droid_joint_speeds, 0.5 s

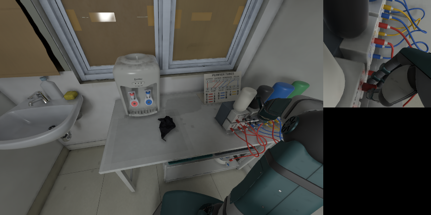R joints 29 18 102 33 62, 576 -248 879, 36 41 -84, 19 -91 -36, 6, tips 13 34 125, 23 55 127, 3 55 126. Torso joints 437. Base. Camera 21 189 1397, 73 15 -66, 20 -98 0

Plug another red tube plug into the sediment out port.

[-0.01, 0.01, -0.01, 0.00, 0.00, 1.00, -0.001, 0.002, -0.001, -0.001, -0.002, -0.001, 0.000, 0.000, 0.000, 0.000, 0.000, 0.000, 0.000]
